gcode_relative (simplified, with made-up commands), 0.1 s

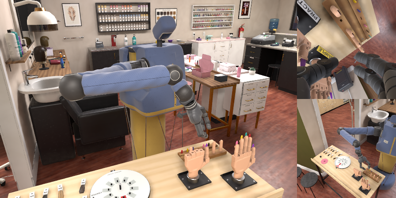R 655 -118 213, 5 51 -86, -68 65 35, 32, tips 0 -28 176, 15 27 178, -15 26 178. Base. Camera 1356 -832 767, -81 45 -36, 50 87 -2

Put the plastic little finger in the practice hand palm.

G91 G1 X-8.9 Y14.5 Z-17.0 A-0.4 B-1.8 C2.8 S32.1
